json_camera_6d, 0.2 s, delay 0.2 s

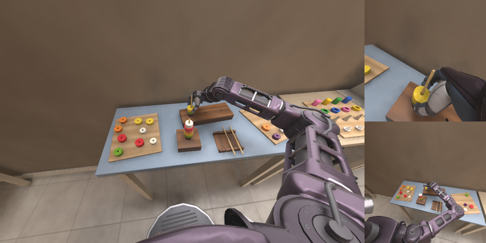R 46 -69 591, -37 66 65, -22 -74 63, 39, tips 13 13 105, 20 64 105, 6 64 105, -8 35 50, -18 34 45. Base. Camera 1350, 0 -65 -76
{"arm": {"position": [0.046, -0.069, 0.591], "rotation": [-0.905, -0.090, -0.416, -0.218, -0.742, 0.635], "gripper": 0.039, "thumb": [0.013, 0.013, 0.105], "index": [0.020, 0.064, 0.105], "middle": [0.006, 0.064, 0.105], "ring": [-0.008, 0.035, 0.050], "little": [-0.018, 0.034, 0.045]}, "base": [0.000, 0.000, 0.000]}

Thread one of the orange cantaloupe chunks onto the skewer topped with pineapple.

{"arm": {"position": [0.050, -0.074, 0.586], "rotation": [-0.905, -0.090, -0.416, -0.218, -0.742, 0.635], "gripper": 0.040, "thumb": [0.013, 0.013, 0.105], "index": [0.020, 0.066, 0.105], "middle": [0.006, 0.066, 0.105], "ring": [-0.008, 0.034, 0.054], "little": [-0.018, 0.033, 0.049]}, "base": [0.000, 0.000, 0.000]}
